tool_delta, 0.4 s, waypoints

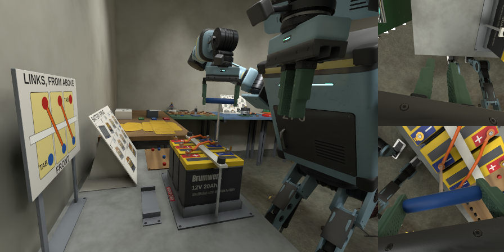R 112 30 638, 0 100 0, -100 0 8, 99. L 170 19 293, 0 100 1, -11 -1 99, 20. Base. Camera 352, 1 19 98, 100 -5 0

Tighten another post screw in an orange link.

R499501503500500608490 L500500500 B500500500
